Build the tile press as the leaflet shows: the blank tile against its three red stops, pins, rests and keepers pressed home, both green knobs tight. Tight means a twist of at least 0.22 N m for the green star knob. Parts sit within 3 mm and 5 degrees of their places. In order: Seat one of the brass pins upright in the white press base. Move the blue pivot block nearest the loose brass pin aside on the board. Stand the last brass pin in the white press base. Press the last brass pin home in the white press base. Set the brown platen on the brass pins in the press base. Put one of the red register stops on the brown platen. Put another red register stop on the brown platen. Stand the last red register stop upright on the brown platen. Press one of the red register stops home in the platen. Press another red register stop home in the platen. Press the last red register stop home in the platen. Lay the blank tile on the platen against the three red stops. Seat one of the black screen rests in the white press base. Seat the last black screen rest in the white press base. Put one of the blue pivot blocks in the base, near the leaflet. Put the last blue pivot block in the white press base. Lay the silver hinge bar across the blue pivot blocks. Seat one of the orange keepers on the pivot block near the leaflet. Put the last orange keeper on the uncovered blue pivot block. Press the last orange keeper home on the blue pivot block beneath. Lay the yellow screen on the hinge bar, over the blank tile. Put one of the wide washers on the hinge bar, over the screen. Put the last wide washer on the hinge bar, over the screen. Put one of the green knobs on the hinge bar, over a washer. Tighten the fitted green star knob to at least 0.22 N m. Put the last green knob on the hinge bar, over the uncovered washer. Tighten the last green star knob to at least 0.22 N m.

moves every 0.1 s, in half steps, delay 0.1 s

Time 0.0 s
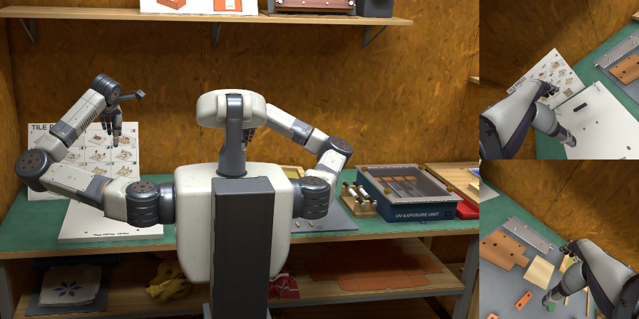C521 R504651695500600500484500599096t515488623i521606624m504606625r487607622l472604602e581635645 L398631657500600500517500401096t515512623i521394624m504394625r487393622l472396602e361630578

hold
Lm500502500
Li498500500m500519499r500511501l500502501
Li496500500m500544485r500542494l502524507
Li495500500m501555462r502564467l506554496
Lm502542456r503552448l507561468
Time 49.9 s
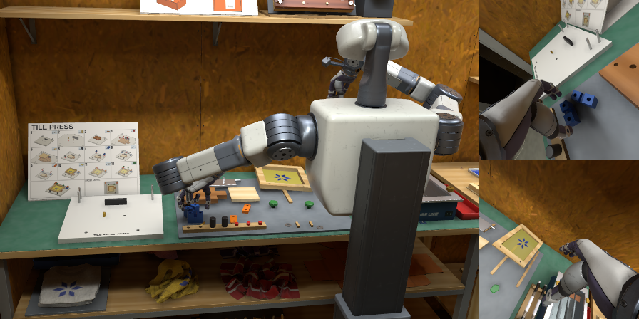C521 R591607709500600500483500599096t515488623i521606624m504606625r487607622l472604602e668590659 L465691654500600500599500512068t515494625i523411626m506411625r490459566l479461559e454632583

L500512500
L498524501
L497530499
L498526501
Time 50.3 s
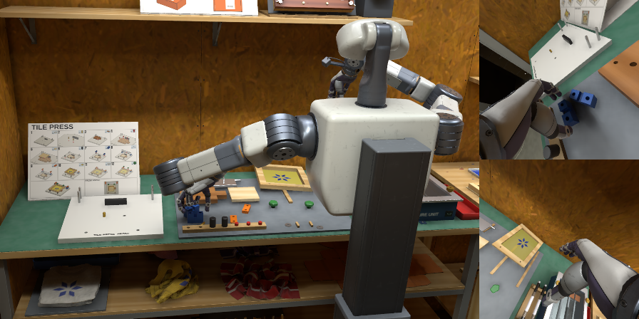C521 R591607709500600500483500599096t515488623i521606624m504606625r487607622l472604602e668590659 L465694654500600500599500512068t515494625i523411626m506411625r490459566l479461559e455633583

L500522500
L500520500
hold
hold
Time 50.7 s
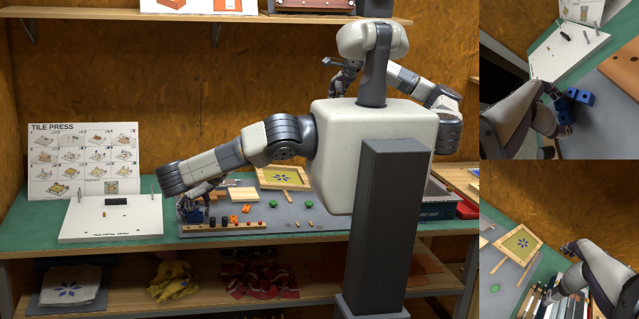C521 R591607709500600500483500599096t515488623i521606624m504606625r487607622l472604602e668590659 L464698654500600500599500512068t515494625i523411626m506411625r490459566l479461559e456635583

hold
Lt500497500i500504500m500505500
hold
Lt500497500m500505500
Lt500497500i500504500m500503500
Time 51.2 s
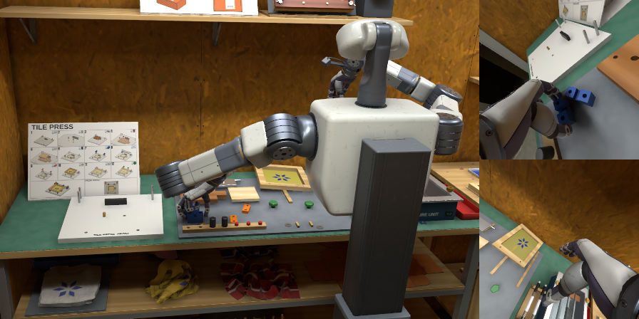C521 R591607709500600500483500599096t515488623i521606624m504606625r487607622l472604602e668590659 L464698654500600500599500512062t515492625i523414626m506416625r490459566l479461559e456635583

Lt500497500
Lt500497500
Lt500496500m500503500
Lt500499500m501500500
Lt500496499i500503499m500503499
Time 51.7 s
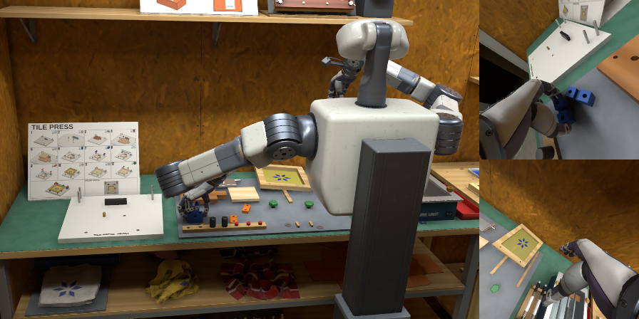C521 R591607709500600500483500599096t515488623i521606624m504606625r487607622l472604602e668590659 L464698654500600500599500512055t515488625i523418626m506419625r490459566l479461559e456635583

Lt501488498i500507499m500507498r500500497l500499498
Lt501479497i500510499m500511498l501500497
Li500510499r500500497l501499497
Lt501478497i499512499m500512498r500500497l501499497
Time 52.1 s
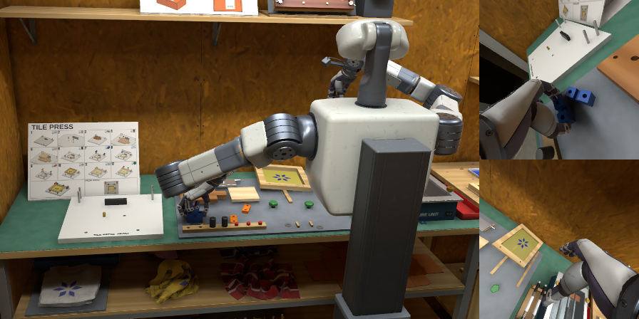C521 R591607709500600500483500599096t515488623i521606624m504606625r487607622l472604602e668590659 L464698654500600500599500512051t515486624i524420625m507420625r490459563l479461557e456635583

Lm499513498r500500497
Lr500500497l500500498
Lt501478496r500500497l500500498
hold
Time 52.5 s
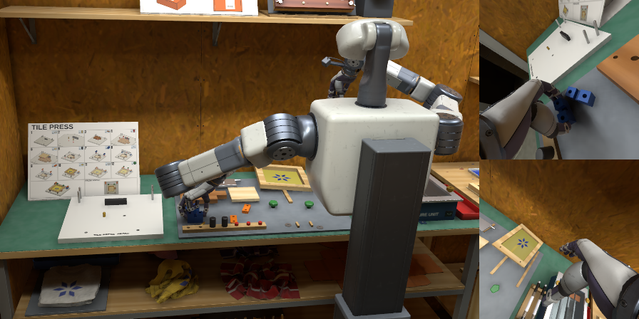C521 R591607709500600500483500599096t515488623i521606624m504606625r487607622l472604602e668590659 L464698654500600500599500512050t515487624i523421625m506421625r490459560l479460554e456635583

Lt501477496m500511497r500499497l500499498
L500494500
L500486500e494488501
L500476500r499499499l500499499
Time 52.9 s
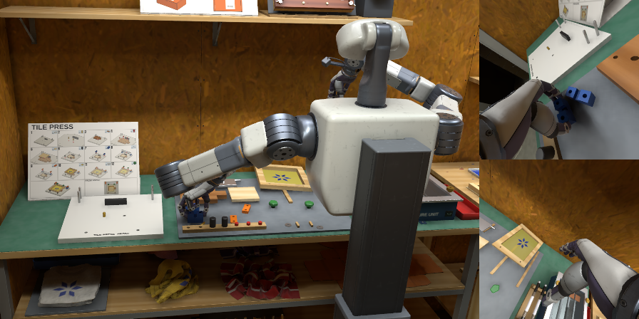C521 R591607709500600500483500599096t515488623i521606624m504606625r487607622l472604602e668590659 L464698654500600500599500512050t515487624i523421625m506421625r490459557l479459552e456635583

L501466502500502500500
L507444505500512500500
L516424514500522500500
L537420532500530500500
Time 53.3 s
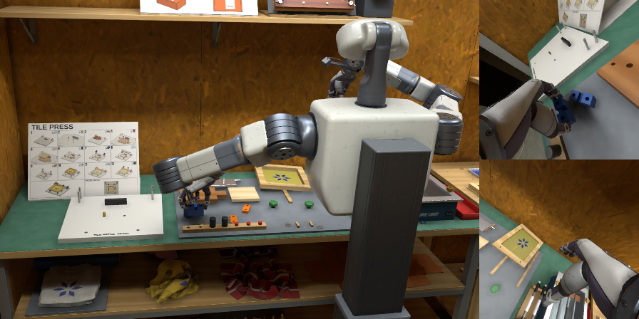C521 R591607709500600500483500599096t515488623i521606624m504606625r487607622l472604602e668590659 L465689654500600500600500508050t515487624i523421625m506421625r490458556l478458551e454631583

L559430552500534500500
L578466567500536500500
L584506573500538500500e535518563
L575550565500538500500e536524551
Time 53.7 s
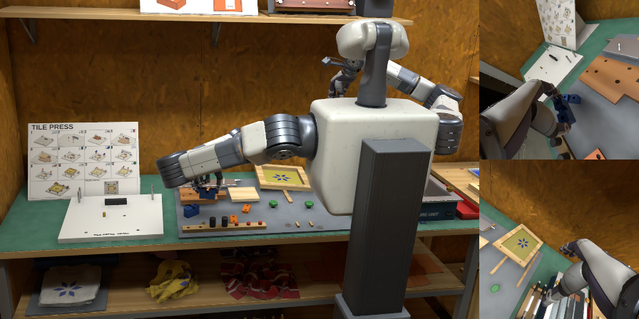C521 R591607709500600500483500599096t515488623i521606624m504606625r487607622l472604602e668590659 L477679664500600500599500485050t515487624i523421625m506421625r490458556l478458551e456630589

L556572550500534500500
L532576526500528500500
L517566511502520499500
L504544503502512499500
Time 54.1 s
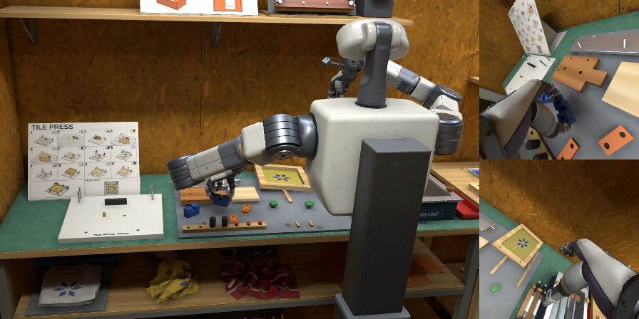C521 R591607709500600500483500599096t515488623i521606624m504606625r487607622l472604602e668590659 L487691673500600499593500464050t515487624i523421625m506421625r490458556l478458551e462635597

L502528499
L500516500
L500512500
L500508500
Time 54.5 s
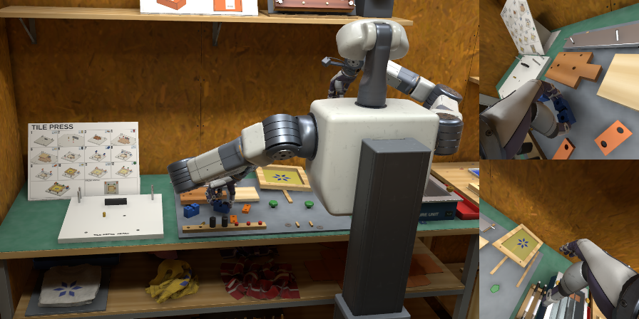C521 R591607709500600500483500599096t515488623i521606624m504606625r487607622l472604602e668590659 L487697673500600500592500461050t515487624i523421625m506421625r490458556l478458551e463637596

L500506500
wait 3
Lt501483498i500508499m500509498r500499499
L499498498t500494500i500503500m500503500r500499500
Lt500501500i500499500m500499500r500501500
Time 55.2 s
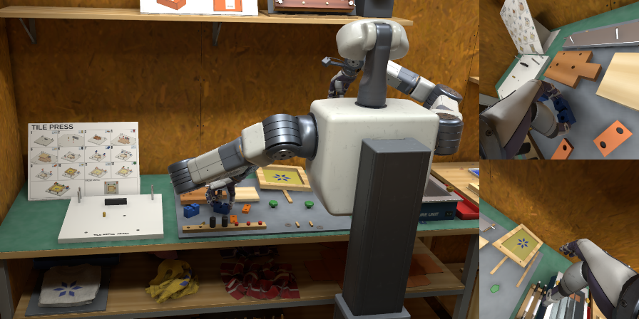C521 R591607709500600500483500599096t515488623i521606624m504606625r487607622l472604602e668590659 L487698673500600500592500461050t515487624i523421625m506421625r490458556l478458551e463638596

L500496500t500503500i500497500m500497500r500501500
L500496500t500504500i500495500m500495500
Lt500508500i500491500m500491500r500500503l501502502
L500498500t500506500i500493500m500493500r500501504l501503503
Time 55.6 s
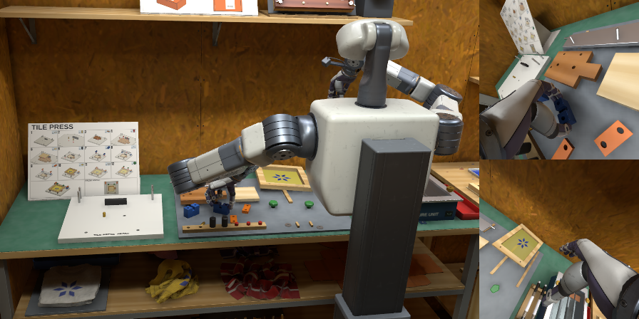C521 R591607709500600500483500599096t515488623i521606624m504606625r487607622l472604602e668590659 L487697673500600500592500461057t515490625i524418625m506418626r490458556l478458551e463637596

Lt500503500i500496500r500501508l500502505
Ll500501504
hold
Lr500500502l501500502
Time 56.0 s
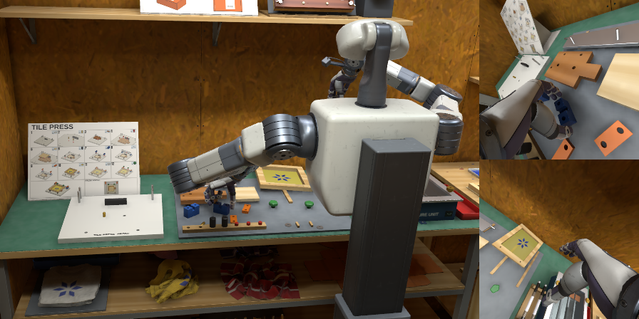C521 R591607709500600500483500599096t515488623i521606624m504606625r487607622l472604602e668590659 L487697673500600500592500461069t515495625i524411625m507411626r490460563l478461556e463637596

L500494500
L500482500r500500501l501500502
L500472500
L500468500l500500501
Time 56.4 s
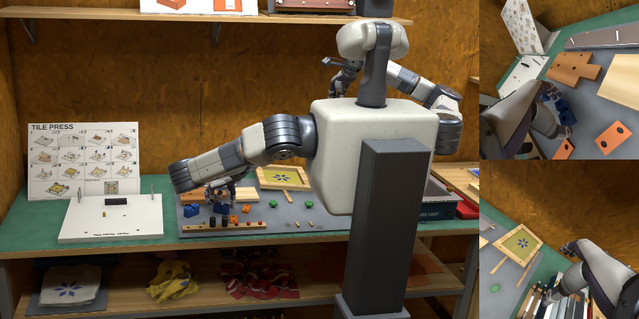C521 R591607709500600500483500599096t515488623i521606624m504606625r487607622l472604602e668590659 L487696673500600500592500461069t515495625i524411625m507411626r490460565l479461558e463637596

L500474500
L500486500
hold
hold
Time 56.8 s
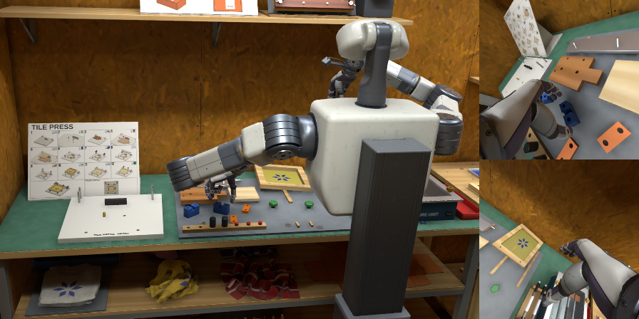C521 R591607709500600500483500599096t515488623i521606624m504606625r487607622l472604602e668590659 L487691673500600500592500461069t515495625i524411625m507411626r490460566l479461559e462636596

hold
Lt500501500i499498500m499506498
Lt500507500i497492500m498523490
Lt500513499i494486499m499537472
Lt500515498i493486498m500537460
Li497491498m499522463
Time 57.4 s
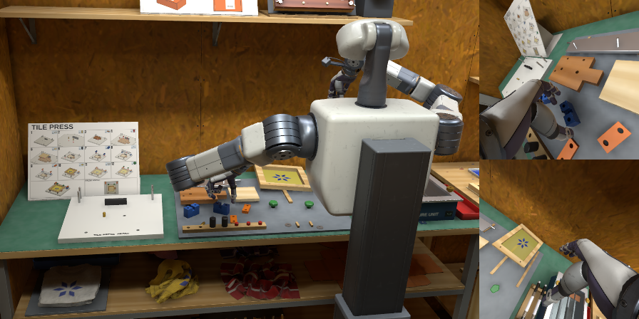C521 R591607709500600500483500599096t515488623i521606624m504606625r487607622l472604602e668590659 L487691673500600500592500461067t515502625i521403626m506435614r490460566l479461559e462636596

Lm500507478
Li498499500m501501490
Lm501500495
hold
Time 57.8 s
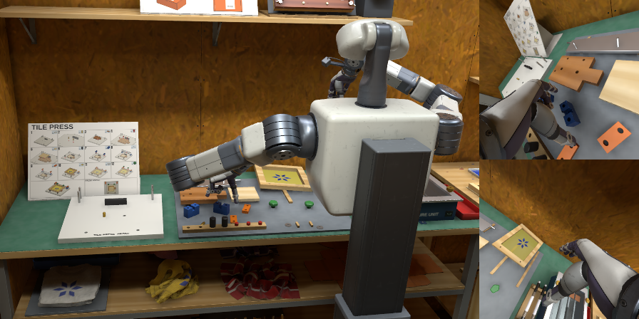C521 R591607709500600500483500599096t515488623i521606624m504606625r487607622l472604602e668590659 L487691673500600500592500461072t515512623i517394624m505456577r490460566l479461559e462636596

hold
B500506500
B501518500
B501534500
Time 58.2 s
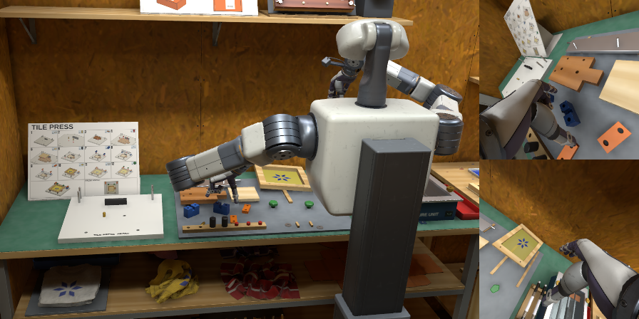C521 R590607709500600500483500599096t515488623i521606624m504606625r487607622l472604602e667590659 L487691673500600500592500461071t515512623i516394624m506456574r490460566l479461559e461636596

B500548500
B500556500
B500557500
B500552500
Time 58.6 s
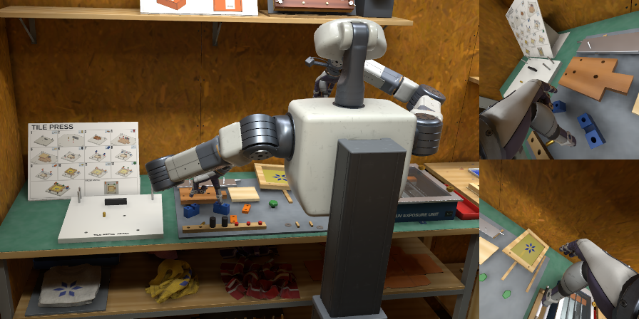C521 R572607706500600500483500599096t515488623i521606624m504606625r487607622l472604602e650590656 L469691670500600500592500461071t515512623i516394624m506456574r490460566l479461559e443636593

B500542500
B500527500
B500511500
hold
